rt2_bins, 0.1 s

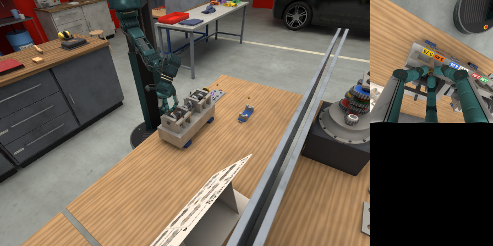R 594 289 182, 0 0 -100, -82 58 0, 14, tips 0 -16 152, 13 7 152, -13 7 152. Base. Camera 1426 475 799, -76 -10 -65, -8 100 -6

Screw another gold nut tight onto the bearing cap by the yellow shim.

0 128 128 129 128 128 128 218 128 127 128 129 129 128 127 129 128 128 128 128
